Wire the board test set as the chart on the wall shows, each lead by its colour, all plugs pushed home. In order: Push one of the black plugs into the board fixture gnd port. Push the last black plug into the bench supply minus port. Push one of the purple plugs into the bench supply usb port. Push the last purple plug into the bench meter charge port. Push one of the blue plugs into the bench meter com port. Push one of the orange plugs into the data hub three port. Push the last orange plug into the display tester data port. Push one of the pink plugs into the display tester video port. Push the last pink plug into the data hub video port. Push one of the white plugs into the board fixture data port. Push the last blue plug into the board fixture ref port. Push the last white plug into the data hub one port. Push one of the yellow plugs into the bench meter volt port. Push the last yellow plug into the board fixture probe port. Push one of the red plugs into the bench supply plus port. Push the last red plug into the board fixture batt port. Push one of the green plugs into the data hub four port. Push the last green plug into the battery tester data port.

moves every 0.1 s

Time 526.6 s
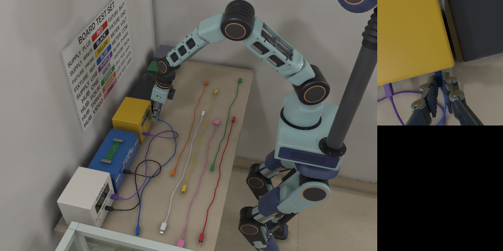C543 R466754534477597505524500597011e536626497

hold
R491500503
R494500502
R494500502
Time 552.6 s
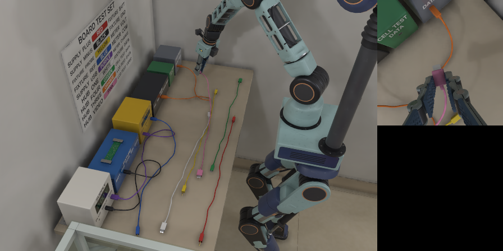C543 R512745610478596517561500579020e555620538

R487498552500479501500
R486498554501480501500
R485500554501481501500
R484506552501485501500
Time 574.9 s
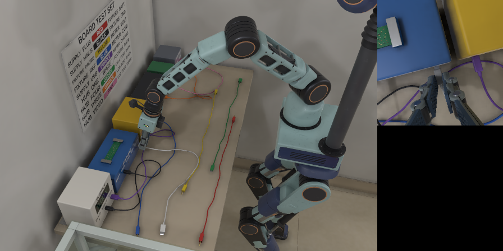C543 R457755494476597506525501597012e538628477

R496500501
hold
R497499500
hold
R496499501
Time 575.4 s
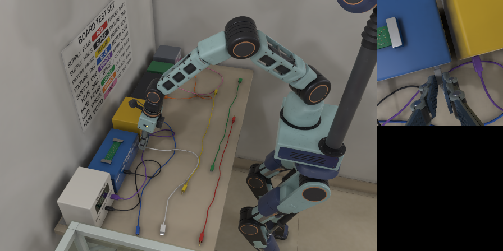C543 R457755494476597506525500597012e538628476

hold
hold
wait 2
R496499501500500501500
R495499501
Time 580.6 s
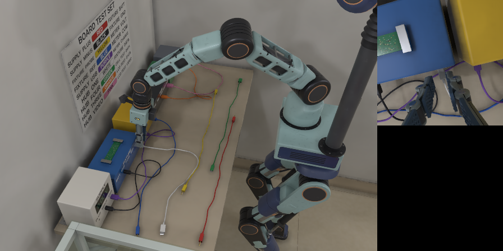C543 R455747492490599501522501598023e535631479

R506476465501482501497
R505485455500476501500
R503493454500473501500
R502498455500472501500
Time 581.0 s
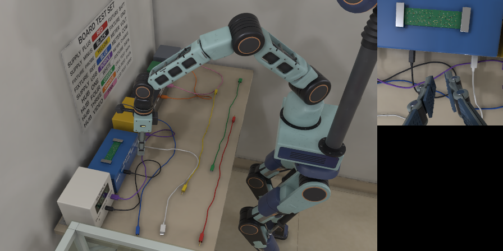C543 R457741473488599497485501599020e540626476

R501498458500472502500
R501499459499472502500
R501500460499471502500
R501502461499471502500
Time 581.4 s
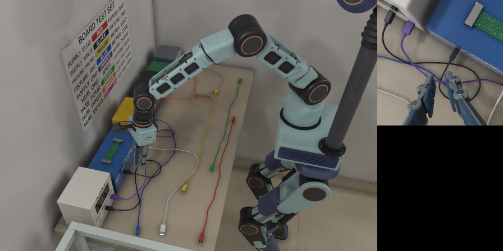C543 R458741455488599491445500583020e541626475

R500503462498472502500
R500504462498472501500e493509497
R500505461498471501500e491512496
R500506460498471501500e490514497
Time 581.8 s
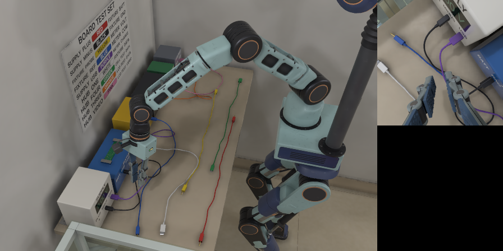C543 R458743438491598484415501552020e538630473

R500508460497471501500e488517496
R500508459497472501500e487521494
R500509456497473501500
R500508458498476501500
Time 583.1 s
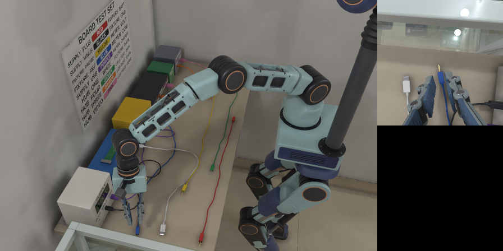C543 R458749406503597476401501489020e528651464

R500510502500502500500
R500521504500504500500
R501529504500504499500
R500527503499503500500
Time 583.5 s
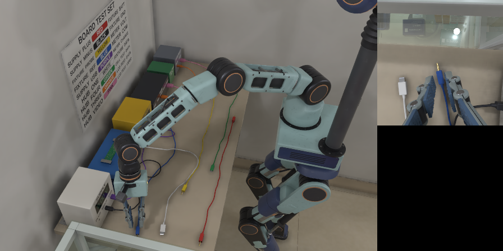C543 R459755407503597476400501493020e527654464

R500522501
R500515500
R501507500
hold
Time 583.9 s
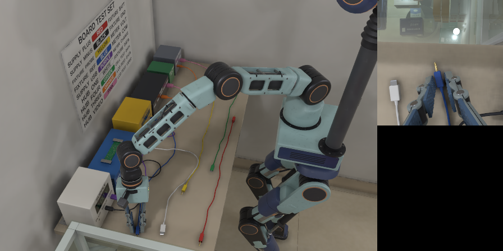C543 R459764408502597475400501495020e525657464

R500500500
hold
R500501500501500500480
hold
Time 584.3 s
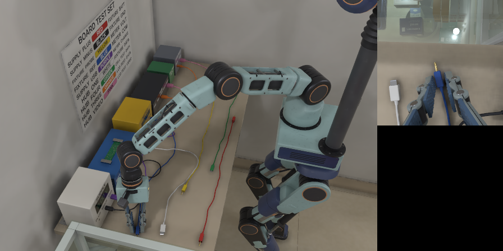C543 R459764408502597476400501495020e526657464

R500500500
hold
hold
hold
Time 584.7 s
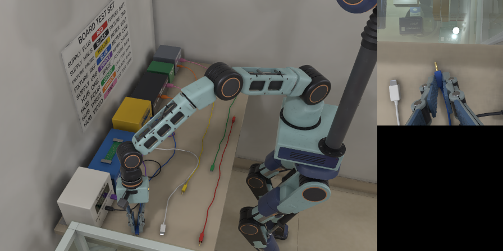C543 R459764408502597476400501495011e526657464

hold
hold
R500487500499503500500
R500475502499506500500
R501467512500513500500
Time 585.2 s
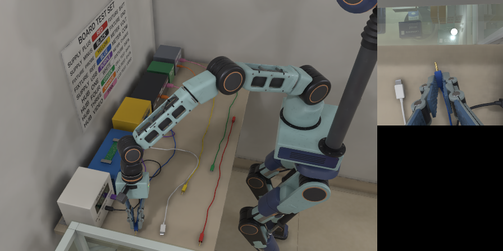C543 R459757409500597475400500502011e527652465

R502469523500521499500
R502475532500526499500
R503485536500527499500
R503493537500528500500
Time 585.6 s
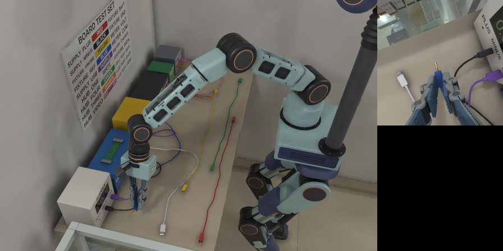C543 R460748422491597476408501540011e534637470

R503496537500528500500
R503498536500528500500e515481499
R502498534500528500500
R502498533500528500500
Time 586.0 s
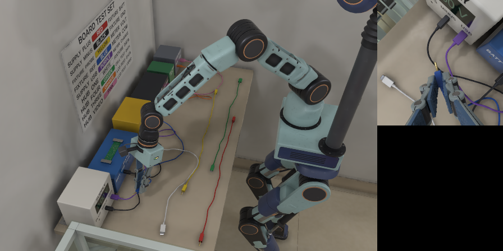C543 R461747436483597481429501571011e540627471

R502498534501528499500
R502498533501529499500
R502498533500528500500
R502498535500528500500
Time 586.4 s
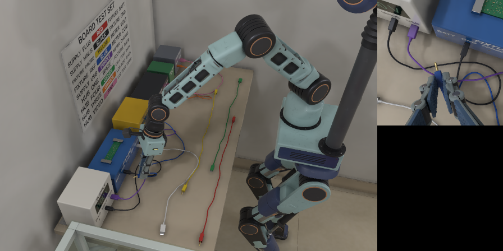C543 R462746453476597491470501595011e545623470

R502498536501528500500
R501498539501528500500
R501499541501527500500
R500504543501524500500
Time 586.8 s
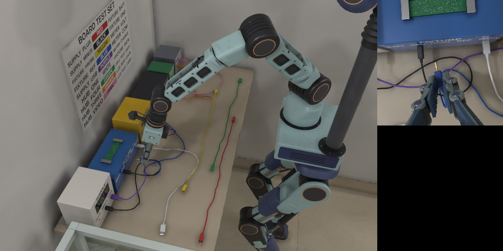C543 R462745470475597502511501599011e548622467

R499510543501519500500
R496520530500510500500
R492526516500504500500
R489521507
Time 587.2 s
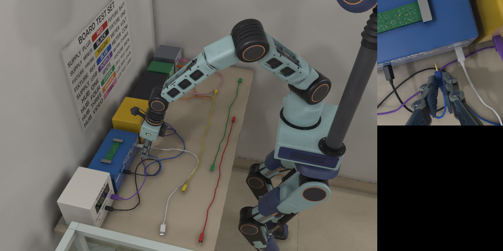C543 R459754481476597506525500597011e542627469

R488510503e490512498
R492502502
hold
hold
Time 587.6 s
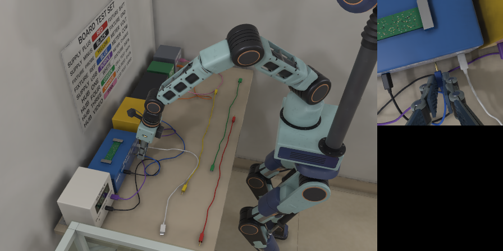C543 R457756482476597506525500597011e539630468

hold
R500499500
hold
R500499500
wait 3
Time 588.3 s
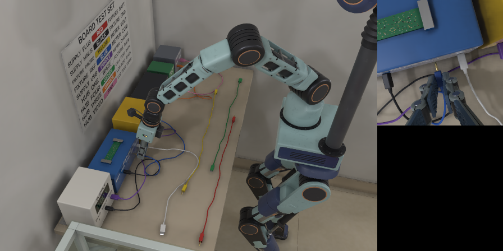C543 R457755482475597506525500597011e540630468

R499500500
R496500501
R494501502
R493501502
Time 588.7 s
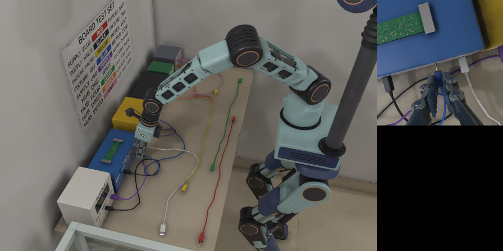C543 R455755482476597506525500597011e539631469

R493500502
R493500502
R493500502
R494500502
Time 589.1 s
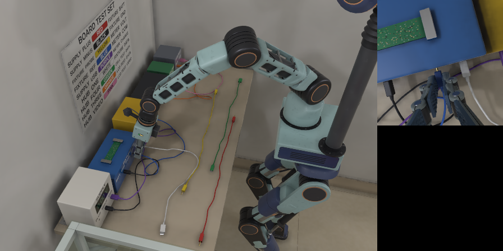C543 R453755483476597506525500597011e538632469

R494500502
R492500502
R491500502
R491500502
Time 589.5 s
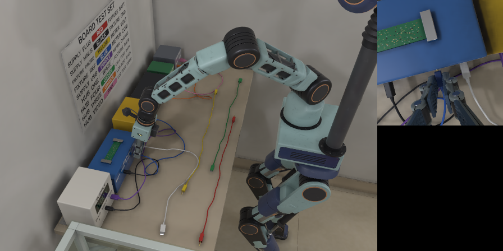C543 R453755483477597506525500597011e537633469

R491500502
R491500503
R493500502
hold
hold
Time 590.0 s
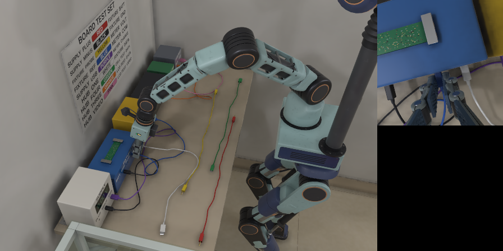C543 R452755483477597506525500597011e536633470

R496500501
R498500501501500502511
R499500500
hold
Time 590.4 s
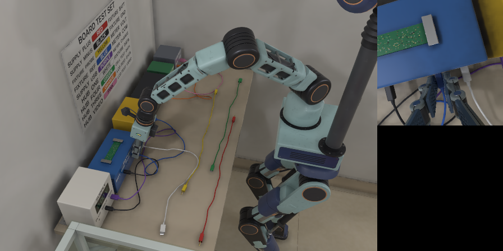C543 R451755483476597506525500597014e537633469

hold
R501498500
R503489499
R505478496500499500500
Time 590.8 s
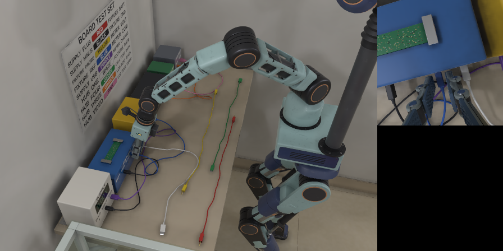C543 R452753483475597507525500597022e538631469

R510473484500492500500
R514475473500484500503
R516482465500479499500
R515490462500477499500
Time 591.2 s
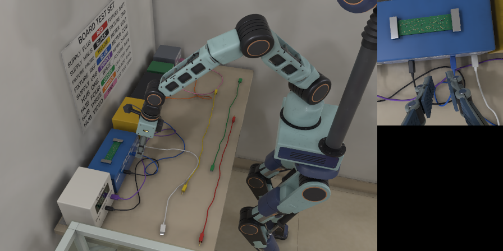C543 R458743473475597501505500600025e546623470

R514495460500475499500
R514497462500473499500
R512498464500473499500
R512499466500474499500
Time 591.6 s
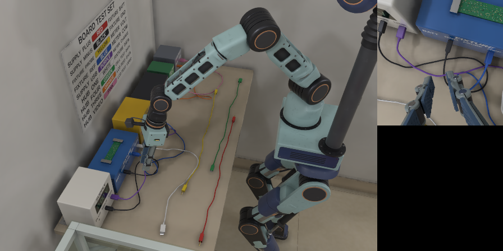C543 R463741458476597493470500596025e548619472

R511500465500474500500
R511501466500473500500
R511503465499473499500
R511505465499473499500
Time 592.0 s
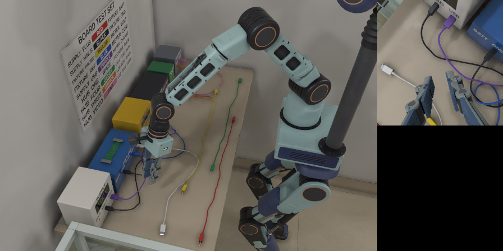C543 R469742441482597483432500573025e547620474

R511506465500474499500e493508497
R512507465500474500500e492510494
R512509463500474500500e491511494
R512509463500475500500e490513493
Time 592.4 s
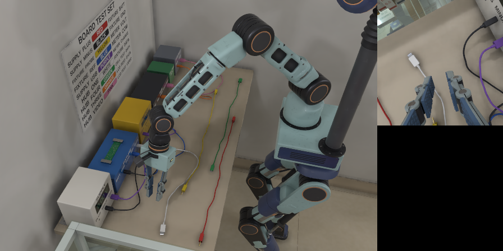C543 R474745426491597478408500540025e544624472

R512508462499478499500e491514491
R511508464499481500500
R509506470500485500500
R507505478500490500500
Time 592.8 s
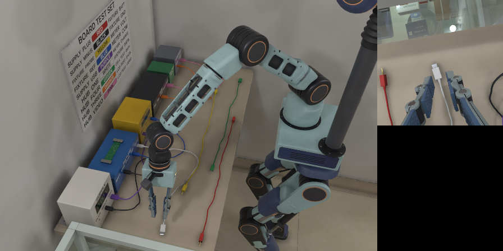C543 R478748411498597476401501512025e540630467

R504503487499495500500
hold
hold
R500500501500500500500
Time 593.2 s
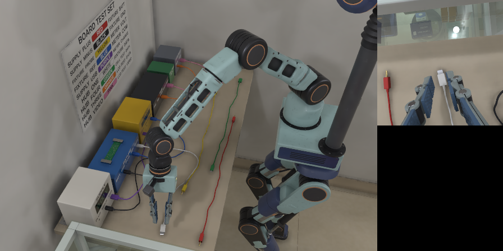C543 R480749407499597476400501507025e540631466

R500502500
R501510502
R501520505500501500500
R501527505500502500500
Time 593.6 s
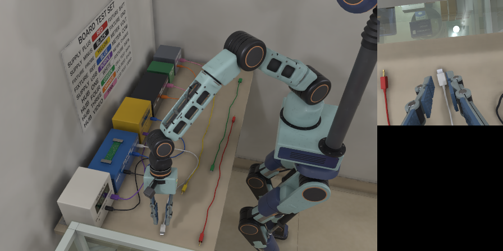C543 R480753408499597476400501508025e538633466

R501528504
R501523502500501500500
R500515501
R500507500
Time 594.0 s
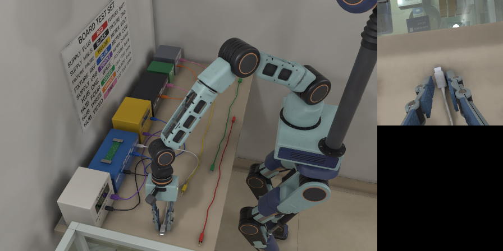C543 R480763410499597476400501509025e535638465

hold
hold
R500500500500500500475
hold
hold
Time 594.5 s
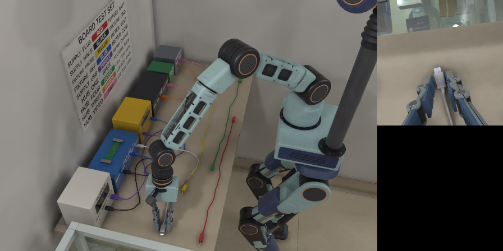C543 R480763409499597476400501509017e535638465

hold
hold
hold
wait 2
R500487500500501500500
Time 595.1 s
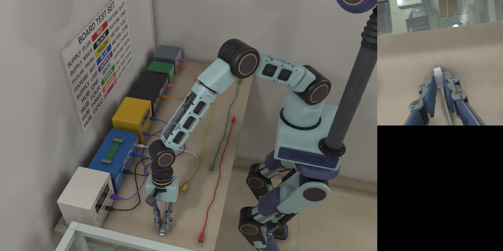C543 R480763409499597476400501509016e535638465

R500474503500503500500
R500466515500507500500
R500468529500511500500
R499476544500515500500
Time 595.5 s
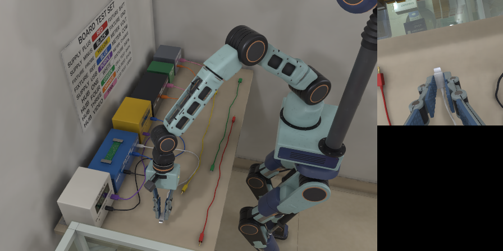C543 R480752414496597476401500517016e541628469

R499487553500517499500
R500495556499518499500
R499498556500519500500e511484519
R500498556500520500500e511486515
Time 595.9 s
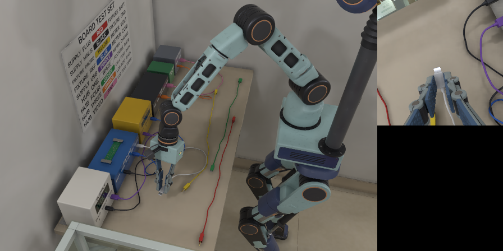C543 R480747437490597476409501542016e546619480

R500498555500521499500
R499498554500521500500
R499499555501522500500
R500499553501522500500
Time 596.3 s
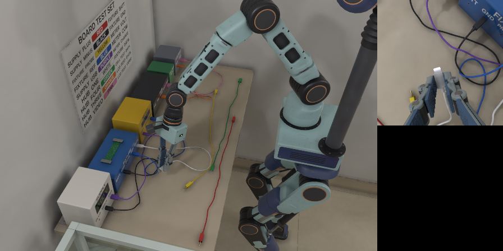C543 R479746463482597481430501571016e550614487

R500498554500522500500
R499498554500522500500
R499498554500522499500
R499499553501522499500
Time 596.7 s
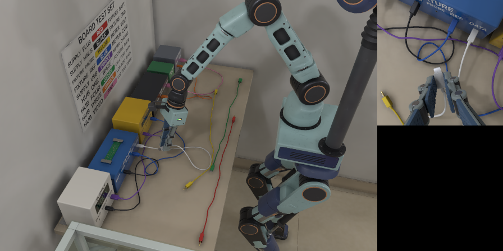C543 R479745484478597487454501589016e553612493

R499499554501522500500
R499498555501521500500
R499498555501521500500
R499498556500521500500
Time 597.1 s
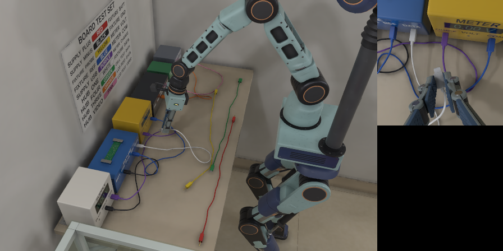C543 R478745510475597496489501599016e552611498

R498498557500519501500e494504509
R498499557501517500500e492506510
R498501556501516500500e490508513
R498506553501513500500
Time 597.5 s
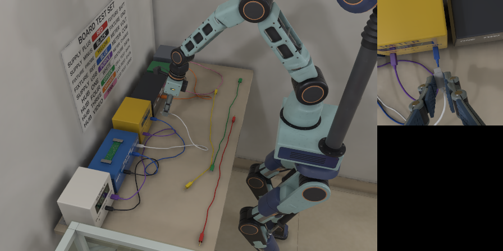C543 R477744532475597502513501599016e549614503

R496513547501509500500
R493521529
R491525512
R489518504501501501500
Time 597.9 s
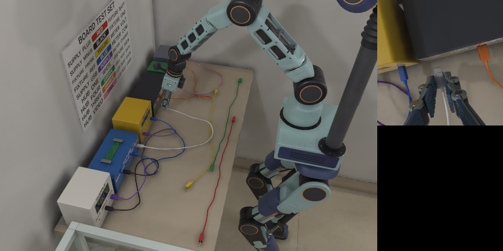C543 R474753549476597506524500597016e542621510

R489507502
R493501501
hold
hold
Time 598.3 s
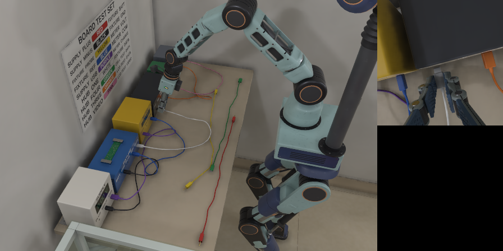C543 R471755550475597506525500597016e539624511

hold
R498500500
R495500500
R494499501
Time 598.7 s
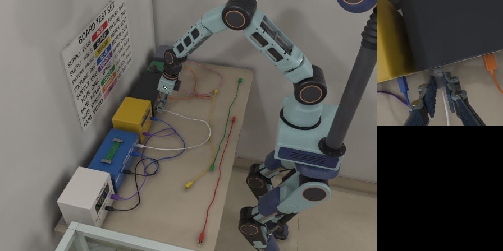C543 R470754550475597506525500597016e539624510

R493499502
R493500502
R493500502
R492500502
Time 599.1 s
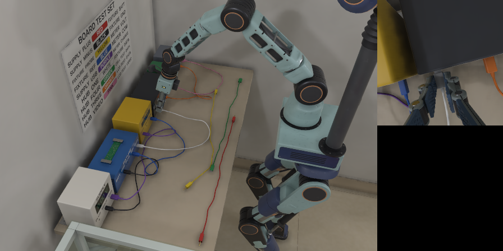C543 R469754550476597506525500597016e538625510

R492500502
R491500502
R491500502500500502500
R491500502
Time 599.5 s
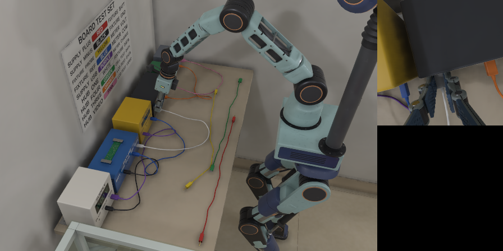C543 R468754550477597506525500597016e537626510

hold
hold
R496500501
R498500500501500502511
R499500500
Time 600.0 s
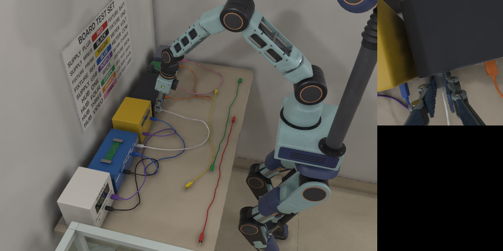C543 R468754550476597506525500597016e537626511

R498500500500500501500
hold
hold
hold
